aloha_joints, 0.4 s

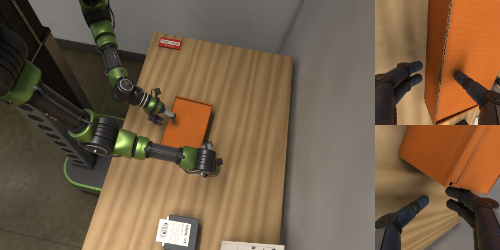R joints -4 19 63 9 -66 -114, 586 -73 48, -8 70 -71, -50 58 64, 26, tips 0 -22 145, 12 21 147, -12 21 147. L joints -56 -19 104 -63 -55 -102, 382 5 77, 42 -2 -91, 90 -4 42, 49, tips 0 35 146, 12 -32 147, -12 -32 147. Torso joints 719. Base. Camera 561 -511 1200, -7 42 -91, 98 22 2
[-0.976, -0.327, 1.819, -1.096, -0.966, -1.787, 0.39, 0.000, 0.035, 0.146, 0.012, -0.032, 0.147, -0.012, -0.032, 0.147, -0.065, 0.326, 1.101, 0.161, -1.158, -1.995, 0.21, 0.000, -0.022, 0.145, 0.012, 0.021, 0.147, -0.012, 0.021, 0.147, 0.719, 0.000, 0.000, 0.000]

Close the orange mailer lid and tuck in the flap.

[-0.991, -0.340, 1.864, -1.079, -0.995, -1.814, 0.35, 0.000, 0.030, 0.145, 0.012, -0.031, 0.147, -0.012, -0.032, 0.147, -0.057, 0.324, 1.139, 0.160, -1.195, -1.992, 0.21, 0.000, -0.022, 0.145, 0.012, 0.022, 0.147, -0.012, 0.022, 0.146, 0.719, 0.000, 0.000, 0.000]
